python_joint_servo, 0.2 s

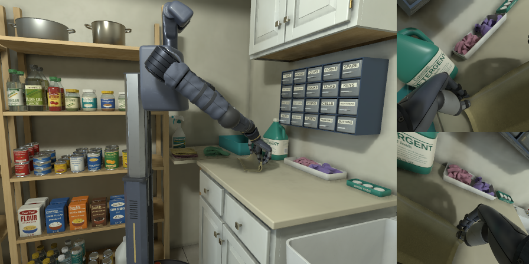R joints 52 -10 -86 59 20 -65 79, 527 176 959, -7 9 -99, 100 7 -6, 0, tips 15 38 125, 22 53 126, 4 53 125, -13 47 122, -28 49 110. L joints 69 67 -112 91 39 -23 70, 512 391 961, -5 -12 -99, -100 -7 5, 1, tips 16 -34 125, 22 -50 125, 4 -50 125, -13 -47 122, -27 -49 109. Torso joints 921. Base. Camera 288 -1078 1286, -9 99 -13, 100 10 1
right.servo_j([0.902, -0.179, -1.498, 1.025, 0.351, -1.127, 1.377])
right.gripper.move(0.000)
right.move_thumb(0.015, 0.038, 0.125)
right.move_index(0.022, 0.053, 0.126)
right.move_middle(0.004, 0.053, 0.125)
right.move_ring(-0.013, 0.047, 0.122)
right.move_little(-0.028, 0.049, 0.110)
left.servo_j([1.210, 1.170, -1.954, 1.595, 0.684, -0.393, 1.217])
left.gripper.move(0.001)
left.move_thumb(0.016, -0.034, 0.125)
left.move_index(0.022, -0.050, 0.125)
left.move_middle(0.004, -0.050, 0.125)
left.move_ring(-0.013, -0.047, 0.122)
left.move_little(-0.027, -0.049, 0.109)
torso.move(0.921)
base.move(0.000, 0.000, 0.000)

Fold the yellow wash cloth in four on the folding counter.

right.servo_j([0.896, -0.213, -1.488, 0.905, 0.371, -1.047, 1.332])
right.move_thumb(0.016, 0.055, 0.119)
right.move_index(0.021, 0.042, 0.122)
right.move_middle(0.004, 0.048, 0.123)
right.move_ring(-0.013, 0.048, 0.122)
right.move_little(-0.028, 0.050, 0.110)
left.servo_j([1.208, 1.100, -1.979, 1.497, 0.749, -0.366, 1.177])
left.gripper.move(0.000)
left.move_thumb(0.016, -0.052, 0.118)
left.move_index(0.020, -0.040, 0.121)
left.move_middle(0.004, -0.047, 0.123)
left.move_little(-0.028, -0.050, 0.109)
